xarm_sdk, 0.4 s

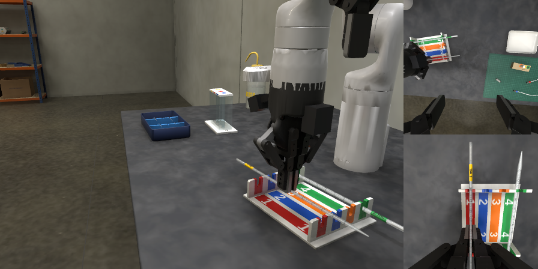R 329 -213 72, 0 0 -100, -99 -14 0, 4. L 375 -26 272, 0 0 -100, 0 100 0, 85. Camera 611 154 283, -34 -89 -31, -93 36 0
right.set_servo_cartesian([328.8, -212.5, 71.8, -179.8, -0.1, -82.2])
right.set_gripper_position(37)
left.set_servo_cartesian([375.3, -26.5, 272.0, -180.0, 0.0, 180.0])
left.set_gripper_position(850)

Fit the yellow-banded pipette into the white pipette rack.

right.set_servo_cartesian([328.8, -212.7, 60.3, -179.8, -0.1, -82.2])
right.set_gripper_position(0)
